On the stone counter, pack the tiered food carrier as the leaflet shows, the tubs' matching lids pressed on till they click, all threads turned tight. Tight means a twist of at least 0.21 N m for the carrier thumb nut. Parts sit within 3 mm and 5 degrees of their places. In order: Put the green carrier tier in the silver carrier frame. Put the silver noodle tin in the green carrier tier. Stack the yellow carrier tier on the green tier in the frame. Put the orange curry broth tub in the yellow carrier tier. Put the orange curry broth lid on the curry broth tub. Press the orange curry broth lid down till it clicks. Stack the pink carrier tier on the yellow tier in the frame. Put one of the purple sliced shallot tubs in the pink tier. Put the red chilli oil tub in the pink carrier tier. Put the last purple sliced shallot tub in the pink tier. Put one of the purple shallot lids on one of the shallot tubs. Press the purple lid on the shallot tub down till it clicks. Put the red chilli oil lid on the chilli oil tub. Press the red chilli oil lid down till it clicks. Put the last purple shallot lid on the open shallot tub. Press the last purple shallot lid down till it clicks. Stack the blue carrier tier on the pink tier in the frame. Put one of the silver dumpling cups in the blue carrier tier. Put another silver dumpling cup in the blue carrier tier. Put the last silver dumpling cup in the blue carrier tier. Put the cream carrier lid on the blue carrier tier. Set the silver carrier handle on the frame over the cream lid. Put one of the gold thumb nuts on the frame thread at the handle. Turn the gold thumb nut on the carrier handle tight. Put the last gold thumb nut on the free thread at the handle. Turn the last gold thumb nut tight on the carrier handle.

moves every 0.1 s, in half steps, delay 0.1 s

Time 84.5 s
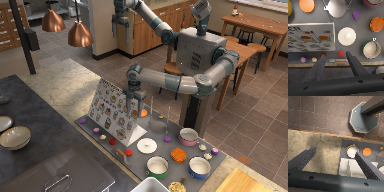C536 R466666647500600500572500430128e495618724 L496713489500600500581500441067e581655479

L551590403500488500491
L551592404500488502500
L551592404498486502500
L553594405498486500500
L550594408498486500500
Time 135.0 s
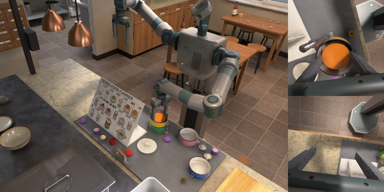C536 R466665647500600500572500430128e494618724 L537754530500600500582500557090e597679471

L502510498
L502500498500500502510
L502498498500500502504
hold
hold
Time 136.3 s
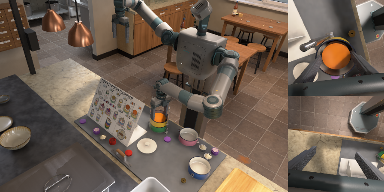C536 R466665647500600500572500430128e495618724 L537754530500600500582500557094e598679471

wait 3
L502492500
L502486500
L502482500
L504484501
L504488501
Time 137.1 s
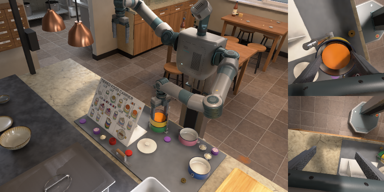C536 R466665647500600500572500430128e495618724 L537752530500600500582500557095e598678471

hold
hold
hold
L502498500496500499500
L502498500492500497500
L502500500490500497500
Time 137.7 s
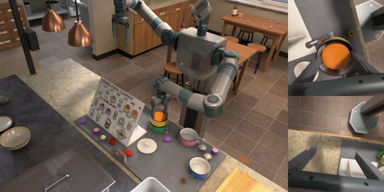C536 R466665647500600500572500430128e495618724 L537751530500600499582500557095e597677471

L502500500488500496500
L502502500
L504502501
L504504501
L504506501
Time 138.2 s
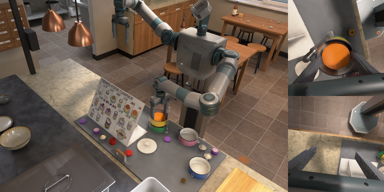C536 R466666647500600500572500430128e495618724 L537752530502600493582502557095e593677473

L502508500
L502506500
hold
L504500501
hold
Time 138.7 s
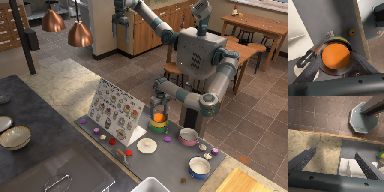C536 R466666647500600500572500430128e495618724 L537754530502600493582502557095e593678473

L504498501500500500496
hold
hold
L502498500
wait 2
L502490500
L502484500
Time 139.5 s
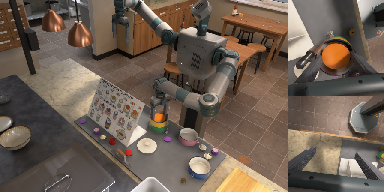C536 R466666647500600500572500430128e495618724 L537754530503600493582502557092e593678473

L502478500e496478497
L504478501502500500500e501480496
L504482499508500503500
L504490499513500506500
L504496499513500506500
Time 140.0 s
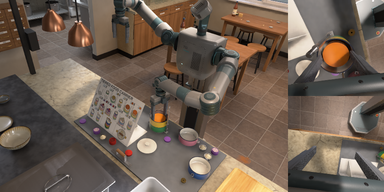C536 R466666647500600500572500430128e495618724 L537750530502600495582501557091e594675472

hold
hold
hold
hold
hold
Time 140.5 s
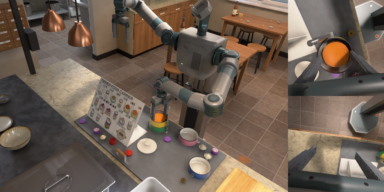C536 R466666647500600500572500430128e495618724 L537750530500600500582500557091e598676470

L504498501500500500469
hold
L504504501
L502510500
L502520500
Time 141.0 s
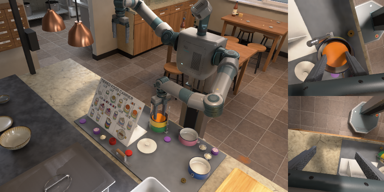C536 R466665647500600500572500430128e495618724 L537751530500600500582500557060e598676470

L502524500
L504526501
L504530501
L504532499
hold
